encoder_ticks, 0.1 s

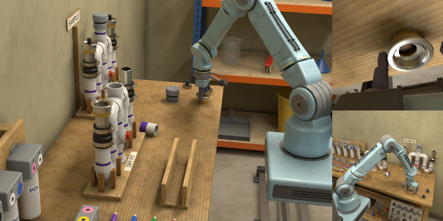R joints 46 43 4 104 -15 38 -40, 431 -353 31, 0 0 -100, -16 -99 0, 72. Torso joints 445. Base. Camera 317 1651 903, 11 -90 -42, -99 -14 3
2574,2540,2092,3233,1880,2482,1596,72,445,0,0,2048

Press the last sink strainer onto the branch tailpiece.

2573,2540,2091,3233,1882,2482,1600,43,445,0,0,2048
